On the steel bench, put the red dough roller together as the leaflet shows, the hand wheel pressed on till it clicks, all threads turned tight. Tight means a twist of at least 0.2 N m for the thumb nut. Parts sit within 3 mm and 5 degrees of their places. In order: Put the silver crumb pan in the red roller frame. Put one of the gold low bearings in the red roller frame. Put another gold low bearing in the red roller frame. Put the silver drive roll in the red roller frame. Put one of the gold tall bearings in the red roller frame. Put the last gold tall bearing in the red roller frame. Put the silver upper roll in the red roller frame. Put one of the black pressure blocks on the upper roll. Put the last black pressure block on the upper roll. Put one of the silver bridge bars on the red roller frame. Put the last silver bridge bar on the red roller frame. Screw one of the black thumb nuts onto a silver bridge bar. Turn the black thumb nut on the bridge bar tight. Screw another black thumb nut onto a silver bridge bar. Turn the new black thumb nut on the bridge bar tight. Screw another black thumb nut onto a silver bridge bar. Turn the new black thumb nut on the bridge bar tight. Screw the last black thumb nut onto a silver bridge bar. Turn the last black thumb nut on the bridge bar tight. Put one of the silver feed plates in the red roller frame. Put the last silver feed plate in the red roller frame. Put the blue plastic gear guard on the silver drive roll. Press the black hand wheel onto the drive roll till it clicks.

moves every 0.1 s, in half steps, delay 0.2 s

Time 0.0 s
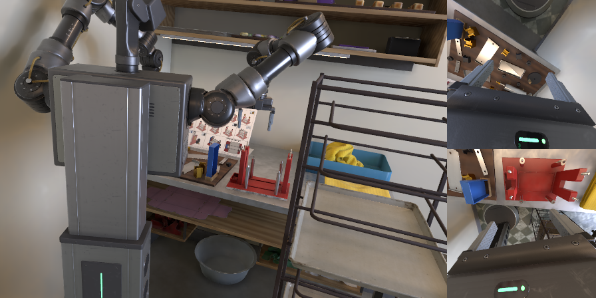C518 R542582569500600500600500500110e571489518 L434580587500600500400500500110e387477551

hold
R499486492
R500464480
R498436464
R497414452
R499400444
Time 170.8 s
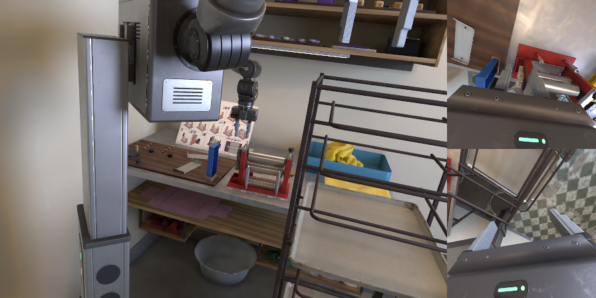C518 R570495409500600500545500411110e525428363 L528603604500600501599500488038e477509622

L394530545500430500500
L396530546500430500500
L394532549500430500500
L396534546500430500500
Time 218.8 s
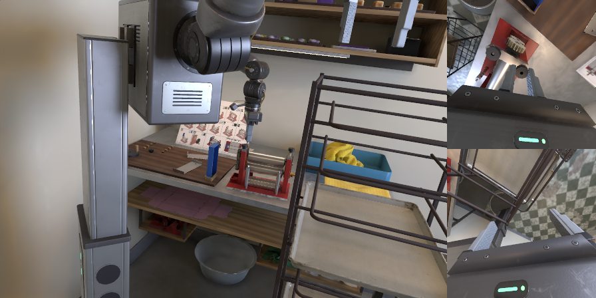C518 R570495409500600500545500411110e525429363 L540602591500600500494500600024e492505615

hold
hold
L498504500
L500508500
L500510500
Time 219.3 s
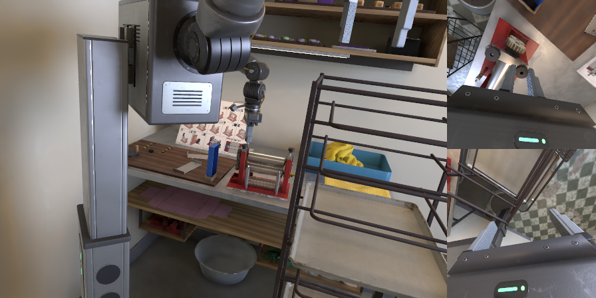C518 R570495409500600500545500411110e525429363 L540602591500600500494500600024e492505615

L500510500500508500500e504500498
L500506500500546500500e508492497
L500504500500590500500
L500504500500614500500e510480495
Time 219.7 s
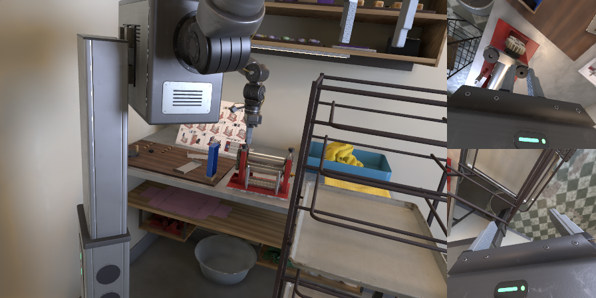C518 R570495409500600500545500411110e525429363 L540604591500600500505500600024e493505615

L498504500500622500500
L498504500500624500500
L498504500500622500500
L498504500500624500500e511480491
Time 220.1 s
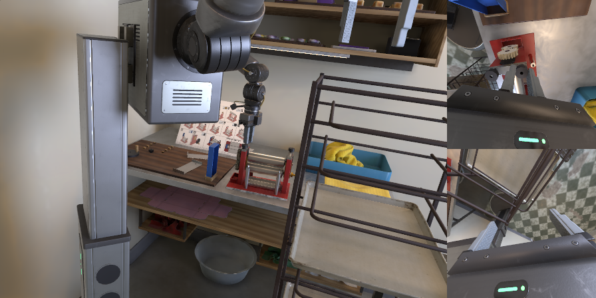C518 R570495409500600500545500411110e525428363 L540604591500600500575500566024e494501614

L500504500500622500500e509486493
L500504500500624500500
L500504500500624500500e506498495
L500504502500622500500e500504500
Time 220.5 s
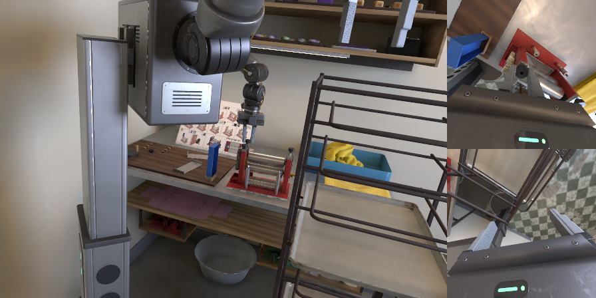C518 R570495409500600500545500411110e525429363 L540604591500600500597500477024e495498613

L500504502500624500500
L500504502500624500500e498506502
L500504502502622500500
L500504500500624500500e500506500
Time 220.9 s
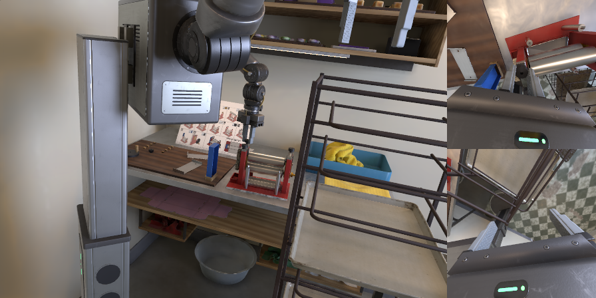C518 R570495409500600500545500411110e525428363 L540604591500600500548500413024e496498613

L500504500500624500500e500502500
L502504500500624500500e498502502
L502504500500622500500e498506502
L502504500500624500500
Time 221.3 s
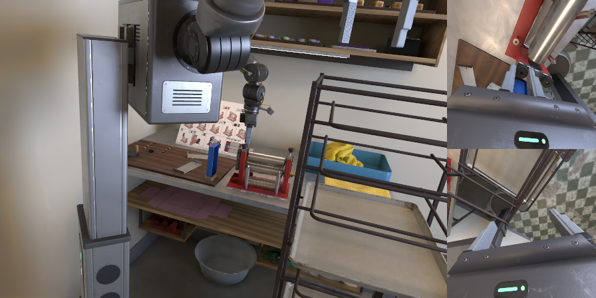C518 R570495409500600500545500411110e525429363 L540604591500600500478500403024e495498613

L502504500500624500500e498504502
L502504500500624500500
L502504500500622500500
L502504500500624500500e502500500
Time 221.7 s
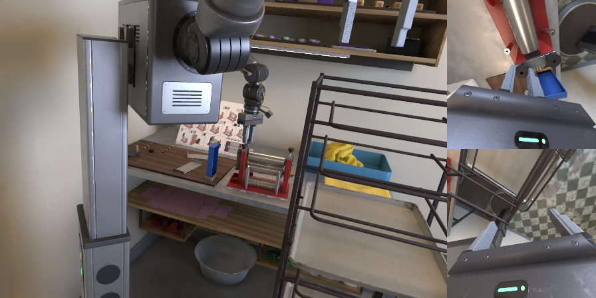C518 R570495409500600500545500411110e525429364 L540604591500600500408500461024e495498613

L500504498500616500500
L500504498500578500500
L500504498500534500500
hold
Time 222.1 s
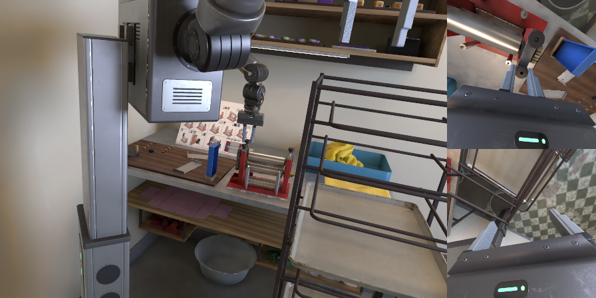C518 R570495409500600500545500411110e525428363 L540604591500600500402500522024e496497612

hold
L500504498500500500510
L500504498500500500509
hold
hold
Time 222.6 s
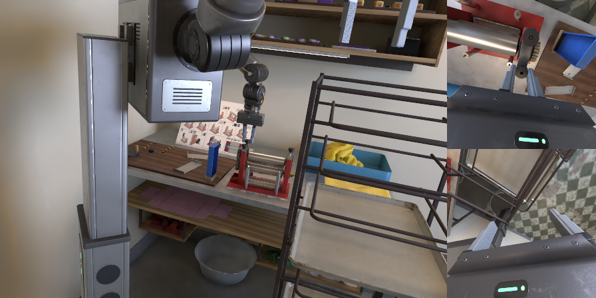C518 R570495409500600500545500411110e525428363 L540604591500600500403500525026e496497612

L500498500500492500500
L500496500500452500500
L500496500500408500500
L500498500500382500500
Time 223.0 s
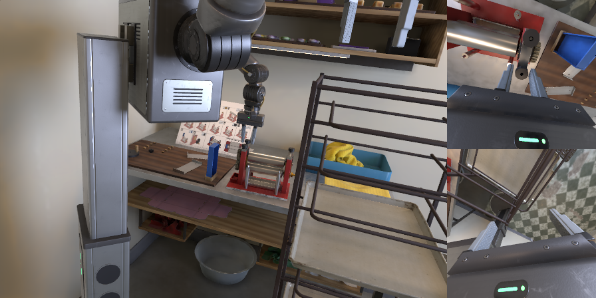C518 R570495409500600500545500411110e525428363 L540604591500600500401500514033e496498612

L500500500500374500500
L500500500500372498500
L500500500500372500500
L498500500500374500500
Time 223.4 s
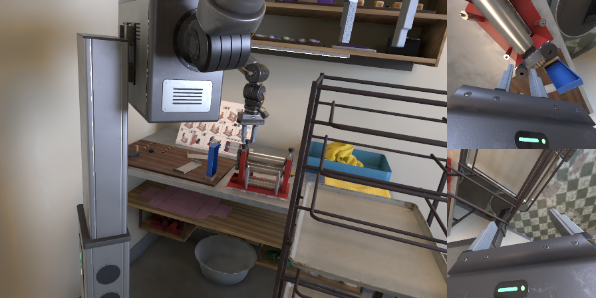C518 R570495409500600500545500411110e525428363 L540604591500600500417500445033e494502614

L498500500500374500500e492516505
L498500500500374500500
L502500500500374500500
L500500500500374500500
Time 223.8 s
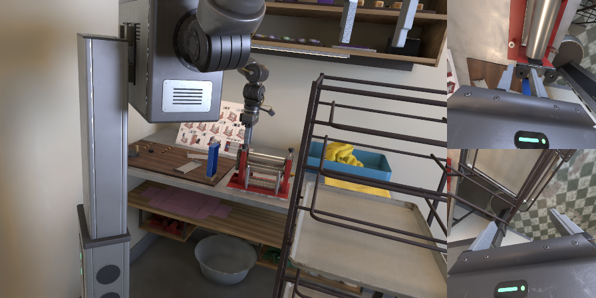C518 R570495409500600500545500411110e525429364 L540604591500600500500500400033e492506615

L500500500500374500500
L498500500500374500500e498516500
L500500500500372500500e504504498
L500500500500372500500e506498497
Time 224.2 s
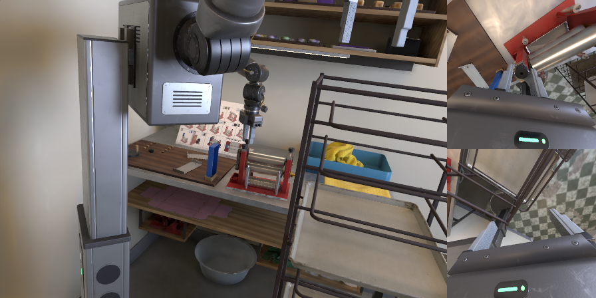C518 R570495409500600500545500411110e525429363 L540604591500600500568500427033e490510616

L500500500500374500500
L500500500500374500500e500500500
L500500500500374500500e500496500
L500500500500372500500
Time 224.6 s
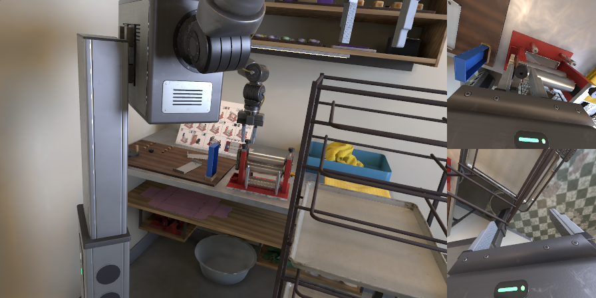C518 R570495409500600500545500411110e525428363 L540604591500600500600500505033e490511616

L500500500500372500500e500498500
L500500500500374500500
L500500500500374500500e498504500
L498500500500372500500e500496500
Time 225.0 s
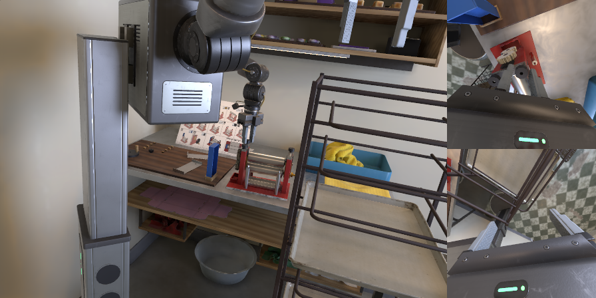C518 R570495409500600500545500411110e525428363 L540604591500600500552500586033e491511615

L498500500500374500500
L500500498498374500500e500506500
L500500500498380500467
L500500500500422500500
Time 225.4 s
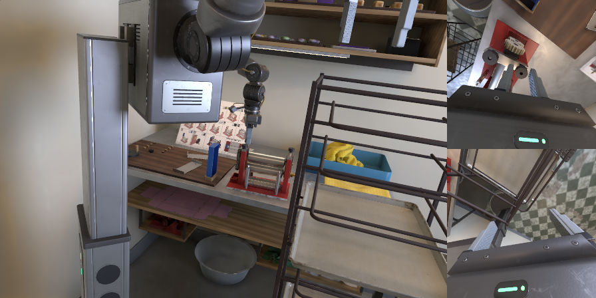C518 R570495409500600500545500411110e525428363 L540604591500600500467500594033e490511615

hold
L500500500500494500500
hold
hold
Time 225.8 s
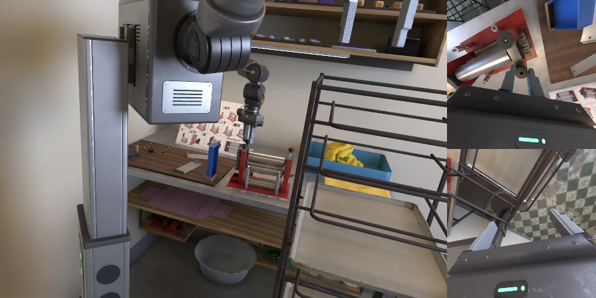C518 R570495409500600500545500411110e525428363 L540604591500600500437500578024e490513616

L500500500500548500500
L500500500500596500500
L500500500500624500500e508478497
L500500500500626500500
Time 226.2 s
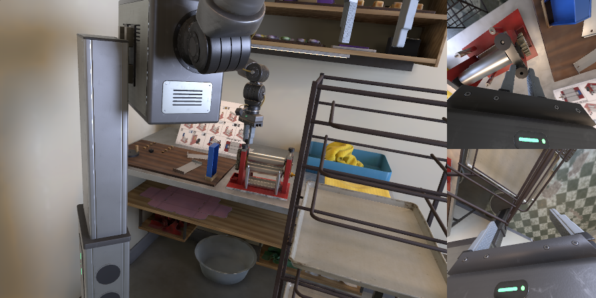C518 R570495409500600500545500411110e525428363 L540604591500600500463500593024e490512616

L500500500500626500500
L500500500500624500500
L500500500500626500500e506480497
L500500500500626500500
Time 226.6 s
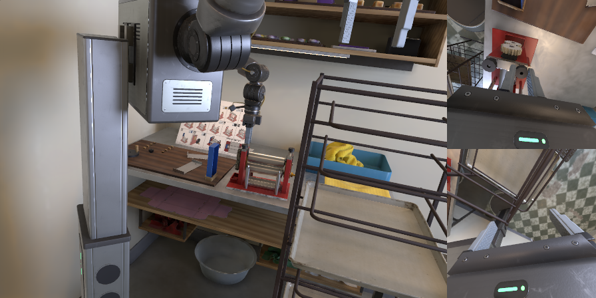C518 R570495409500600500545500411110e525428363 L540604591500600500555500583024e491508615

L500500500500626500500e512474495
L500500500500626500500
L500500500500626500500
L500500500500626500500
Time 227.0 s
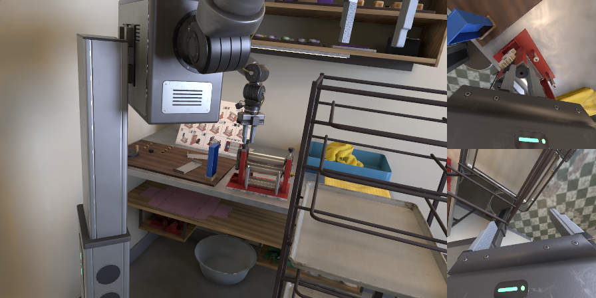C518 R570495409500600500545500411110e525429363 L540604591500600500597500523024e493504614

L500500500500624500500e509478493
L500500500500626500500
L500500500500626500500
L500500500500626500500e506492495
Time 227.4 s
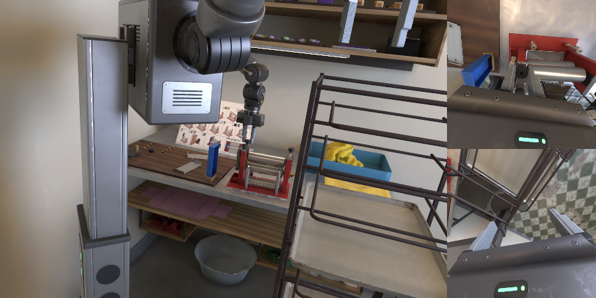C518 R570495409500600500545500411110e525429364 L540604591500600500581500441024e495500613

L500500500500626500500
L500500500500626500500e500502500
L500500500500626500500
L500500500500624500500e502504498
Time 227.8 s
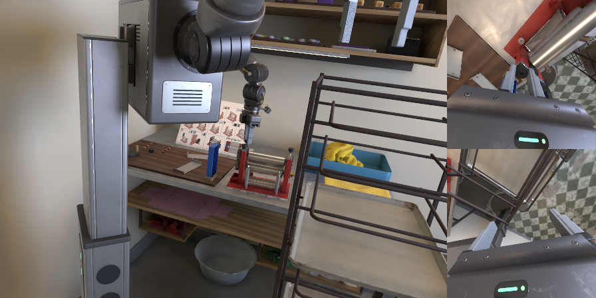C518 R570495409500600500545500411110e525428363 L540604591500600500508500400024e496498613

L500500500500626500500
L500500500500626500500e496508502
L500500500500626500500
L500500500500626500500
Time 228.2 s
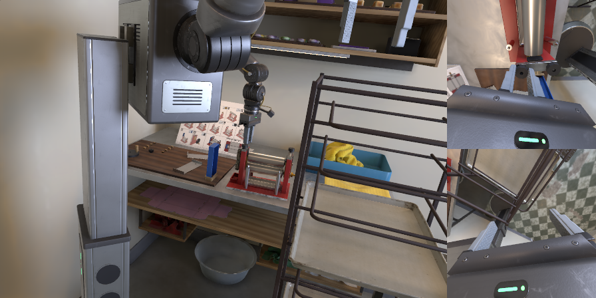C518 R570496409500600500545500411110e525429363 L540604591500600500422500437024e496498613

L500500498500626500500
L500500498500616500500
L500500498500578500500
L500500498500534500500
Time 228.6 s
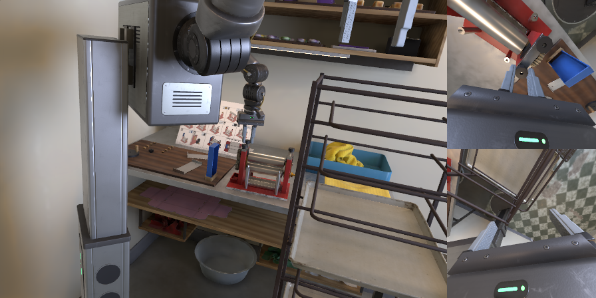C518 R570495409500600500545500411110e524429364 L540604591500600500401500513024e497496612

hold
hold
L500500498500500500510
L500500498500500500509
hold
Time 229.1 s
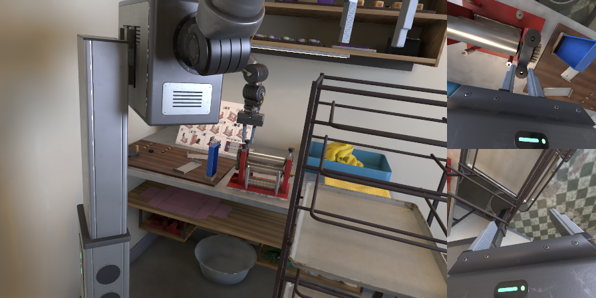C518 R570495410500600500545500411110e525429364 L540604591500600500402500521024e497495611

hold
L500500502500492500500
L500500502500452500500
L500500502500406500500
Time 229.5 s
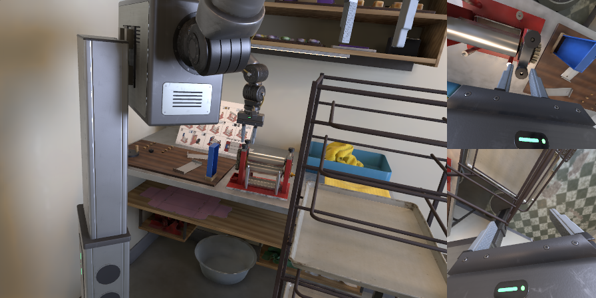C518 R570495409500600500545500411110e524429364 L540604591500600500402500520033e497495611

L500500500500378500500
L500500500500374500500
L498500500500374500500
L498500500500372500500
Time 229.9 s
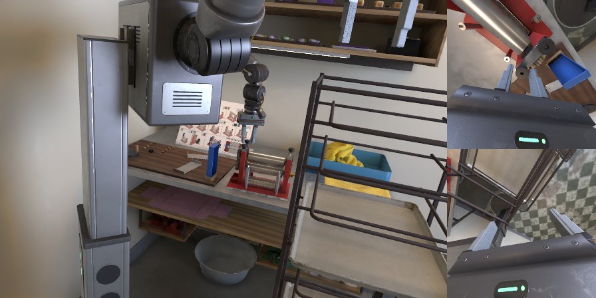C518 R570495409500600500545500411110e524429364 L540604591500600500414500449033e495499613

L500500500500374500500e492514503
L500500500500374500500
L500500500500374500500
L500502500500374500500
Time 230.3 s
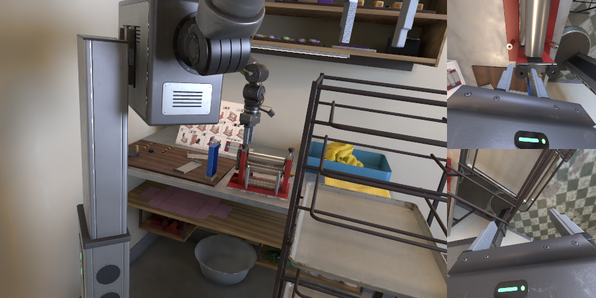C518 R570495409500600500545500411110e525428363 L540604591500600500483500401033e493503614

L500500500500374500500
L500500500500372500500
L500500500502374500500e498516500
L500500500500374500500
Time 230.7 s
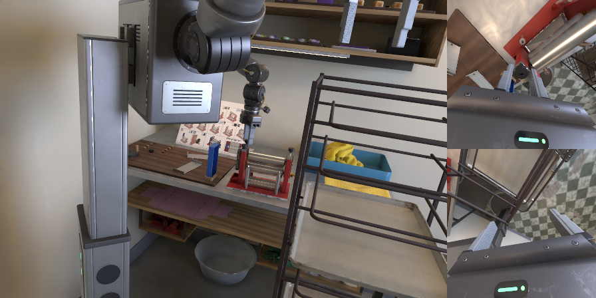C518 R570495409500600500545500411110e525429363 L540604591500600500565500424033e491508615

L500500498500374500500
L498500500500374500500e500508500
L500500500500372500500e502496500
L500500500500374500500
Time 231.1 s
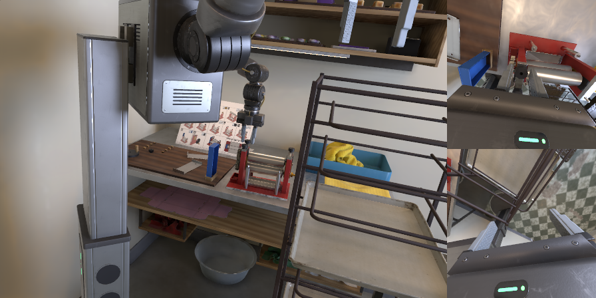C518 R570495409500600500545500411110e525428363 L540604591500600500600500500033e490511615

L500500500500372500500e500500500
L500498500500372500500e500498500
L500498500500374500500
L500500500500374500500e500496500
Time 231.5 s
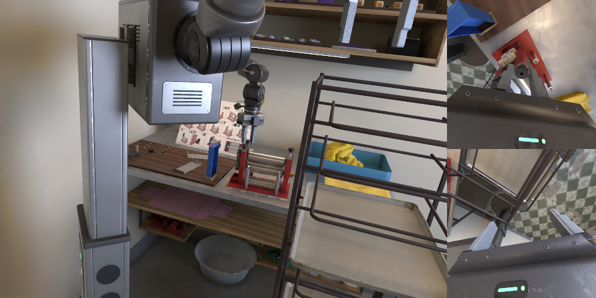C518 R570495409500600500545500411110e525429363 L540604591500600500564500577033e491511615

L500500500500374500500
L500500500500372500500e498504500
L500500500500372500500
L500500500500382498467
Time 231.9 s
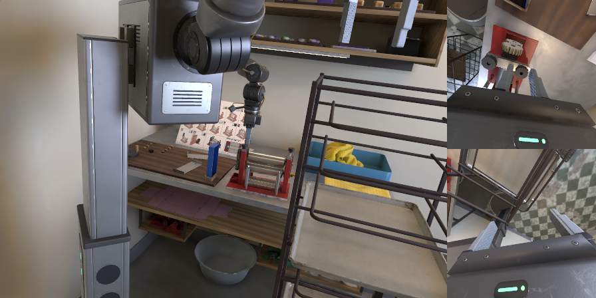C518 R570495409500600500545500411110e525429363 L540604591500600500483500599033e490511615

L498502500500422498500
L498500500500466500500
hold
hold
